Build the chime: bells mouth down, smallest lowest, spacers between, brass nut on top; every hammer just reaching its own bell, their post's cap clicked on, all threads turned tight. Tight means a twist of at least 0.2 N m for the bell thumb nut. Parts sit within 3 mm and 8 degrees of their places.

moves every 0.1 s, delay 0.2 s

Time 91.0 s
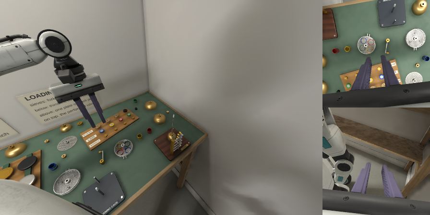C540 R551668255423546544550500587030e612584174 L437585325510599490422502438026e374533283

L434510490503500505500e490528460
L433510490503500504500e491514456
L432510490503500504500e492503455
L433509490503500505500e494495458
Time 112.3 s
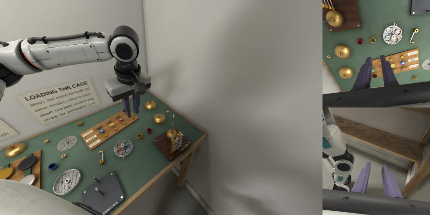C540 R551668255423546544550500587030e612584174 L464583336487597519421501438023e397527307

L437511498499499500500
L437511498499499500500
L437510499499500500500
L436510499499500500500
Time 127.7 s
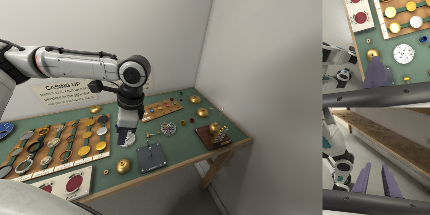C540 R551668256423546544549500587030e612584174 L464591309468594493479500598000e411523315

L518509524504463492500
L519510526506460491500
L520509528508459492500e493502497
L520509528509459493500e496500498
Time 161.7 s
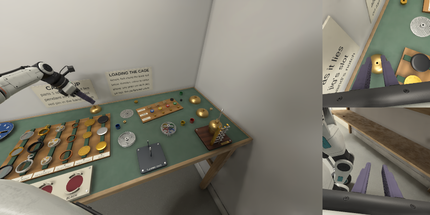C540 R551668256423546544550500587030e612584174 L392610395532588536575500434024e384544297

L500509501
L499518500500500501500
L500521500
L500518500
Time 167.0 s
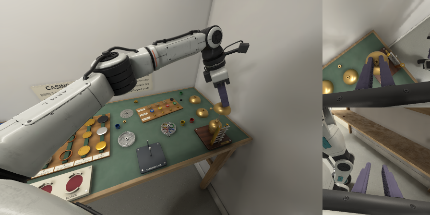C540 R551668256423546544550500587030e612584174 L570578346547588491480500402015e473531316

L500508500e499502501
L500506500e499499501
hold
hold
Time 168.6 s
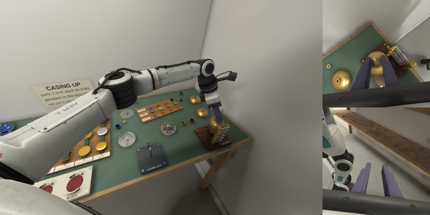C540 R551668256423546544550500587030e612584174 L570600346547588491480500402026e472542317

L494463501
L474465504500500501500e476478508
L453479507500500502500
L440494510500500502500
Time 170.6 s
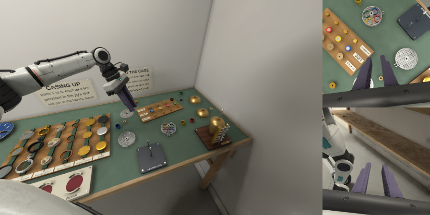C540 R551668256423546544550500587030e612584174 L461599364535593494481501402023e394540307

L489527502
L498516500
hold
hold
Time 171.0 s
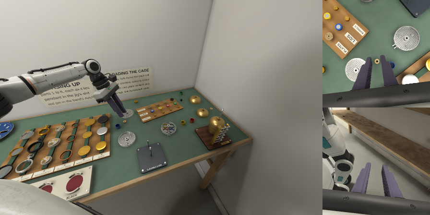C540 R551668256423546544550500587030e612584174 L448612366533594493481500402023e391544304

hold
L500512501
L500525501
L500530501
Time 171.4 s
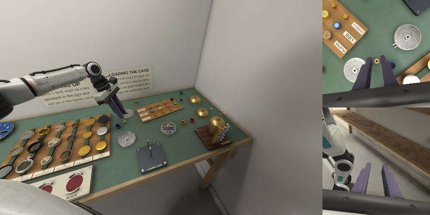C540 R551668256423546544550500587030e612584174 L448613366533594494481500402023e391544304

L500526501
L500516500501501500500
L500507500501501500477
hold
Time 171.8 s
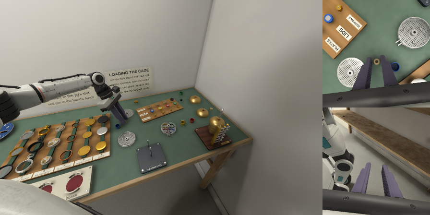C540 R551668256423546544550500587030e612584174 L448625366533594493480500402023e392548305

hold
hold
hold
hold
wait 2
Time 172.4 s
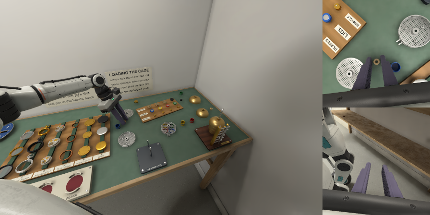C540 R551668256423546544550500587030e612584174 L448626367533594494480501402023e392548305

L500497500
L500481500
L502463500e497486499
L509450498499499500500e499483500
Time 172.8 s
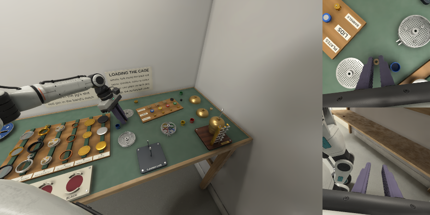C540 R551668256423546544550500587030e612584173 L447624366533594494480501402014e392547304

L518447496e502483503
L533456495500498500500
L547468492500497500500
L556479491500497500500
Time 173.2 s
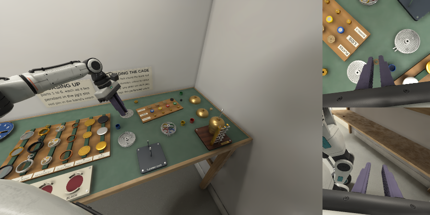C540 R551668256423546544549500587030e612584174 L453603366533594494481501402014e393540306

L559486490500496500500
L560490490500496500500
L560491490500496499500e532492518
L560490490500496499500
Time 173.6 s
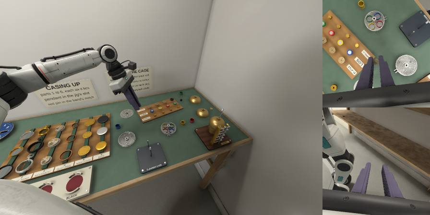C540 R551668256423546544550500587030e612584174 L474595362532594496486500401014e400538311

L560489490500496499500
L560490490500496500500
L560490491500496500500e543491511
L560490490500496499500e547490509
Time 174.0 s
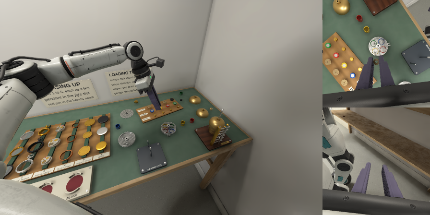C540 R551668256423546544550500587030e612584174 L504591357533594498493500400014e421535320

L559490490501497499500e549491506
L559490490501497499500e552492503
L560489491501496499500e553491498
L560490491500496500500
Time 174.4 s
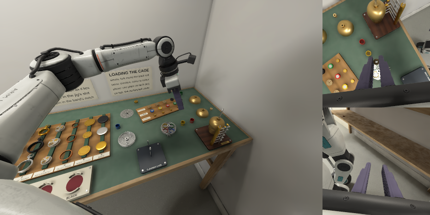C540 R551668256423546544549500587030e612584174 L527587353533594499497500400014e437531323

L558490491500496500500
L549491492501497499500
L538493494501497499500
L525496496501498499500
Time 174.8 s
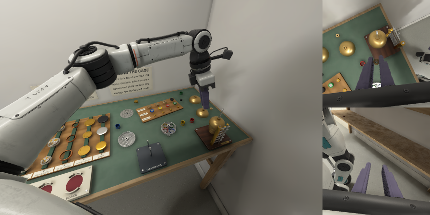C540 R551668256423546544550500587030e612584173 L553582349532595500503499400014e462528320

L515498498
L506499500
L501499500
hold
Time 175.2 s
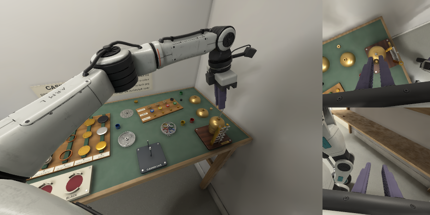C540 R551668256423546544550500587030e612584174 L565580347533594502506500400014e475527315

hold
L508501501
L516502501499500500500
L513504500
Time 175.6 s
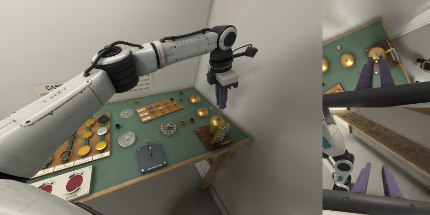C540 R551668256423546544550500587030e612584174 L566580346533594502506501400014e475527315

L504505500
L499507501
L499509501
L500506500
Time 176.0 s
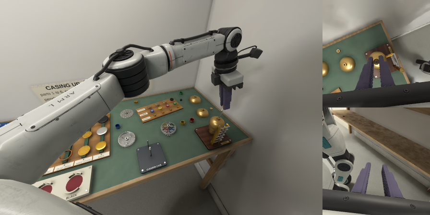C540 R551668256423546544550500587030e612584174 L570581347533594502506500400014e482528312

hold
L500500500
hold
L500502500
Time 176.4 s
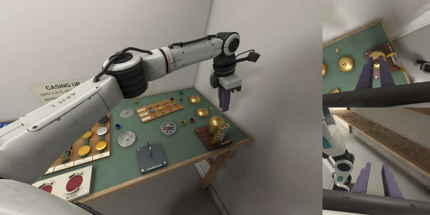C540 R551668256423546544550500587030e612584174 L570584347533594502506500400014e481530312

L500513500
L500525500e496508503
L500529500e496510503
L500525500
L500516500
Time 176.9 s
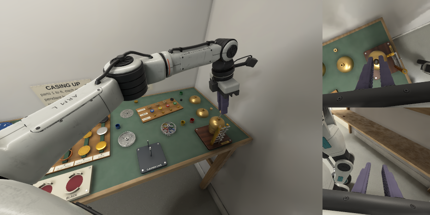C540 R551667256423546544550500587030e612583173 L570591347533594502506500400014e480533313

L500507501500499500510
hold
L500501500500500500500
hold
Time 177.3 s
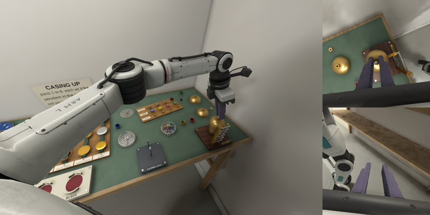C540 R551667256423546544550500587030e613583173 L570596347533594502506500400014e480535313

hold
hold
L500497500
L500482500
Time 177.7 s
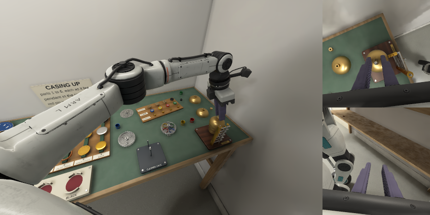C540 R551667256423546544550500587030e613583173 L570596347533594502506500400024e480535313

L500465500
L500451500
L500449503500499499500
L499473520501492494500
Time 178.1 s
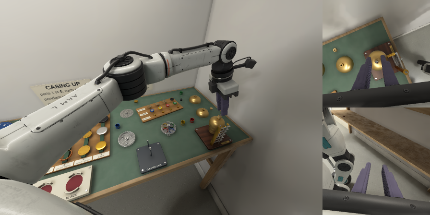C540 R551667256423546544550500587030e613583173 L570583347533594502506500400024e481529312

L498504539502485489500
L496525549502481487500e475518517
L498531547503482487500e478517514
L499526534503486490500e483500507
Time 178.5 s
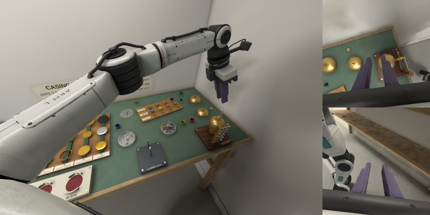C540 R551667256423546544550500587030e613583173 L569579358543590509521500402024e478528313

L499519523503491493500e492484501
L498513520503492495500e499482498
L497513520502492496500e502489496
L498513519502493495500e504493497
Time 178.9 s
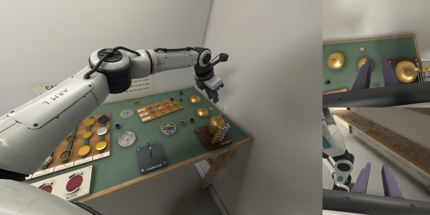C540 R551668256423546544550500587030e612584174 L569589372551583522539500408024e471529317

L498521522503492495500e505501497
L497534526504490494500e511509497
L498538522503492495500e511517497
L499530512502496497500
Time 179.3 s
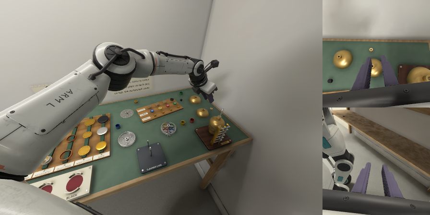C540 R551668256423546544550500587030e612584174 L568598382554578531551500414024e473526316

L499518503
L500507500
L500501500
hold
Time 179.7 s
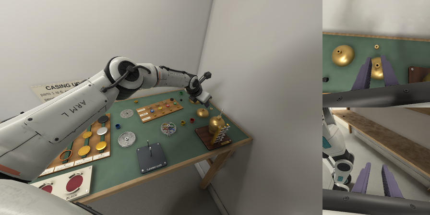C540 R551668256423546544550500587030e612584174 L567609386555575536555499417024e476533315

hold
hold
L500509500
L500517500501499501500
L500521500
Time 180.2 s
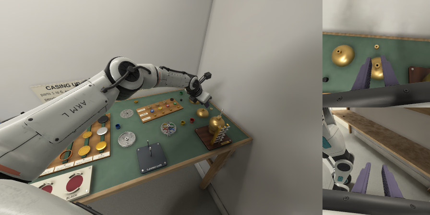C540 R551668256423546544550500587030e612584174 L567609386555575536555500417024e476534315

L499517501
L500512500
L500506500500500500475
hold
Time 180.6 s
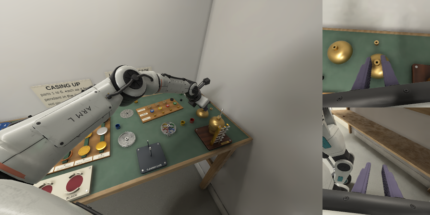C540 R551668256423546544550500587030e612584174 L567617386554575537556501417024e478539315

hold
hold
hold
L500501500
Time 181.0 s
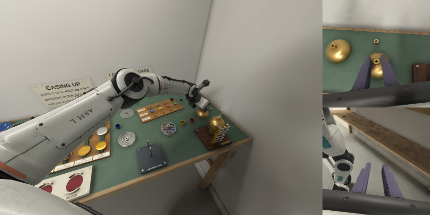C540 R551668256423546544550500587030e612584174 L567618386554575537556501417015e478540315

L500498500
L500481500
L500460499500501500500
L498444493500504499500
L496440484500510499500
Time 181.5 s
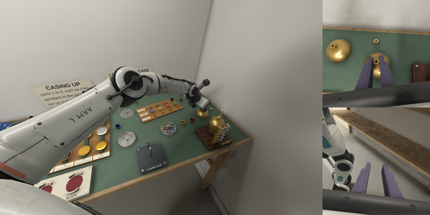C540 R551668255423546544550500587030e612584173 L567613386554575537556501417015e476534315

L494443471500518500500
L491450457499526500500
L488459446499533500500
L487465443500536499500e464495506
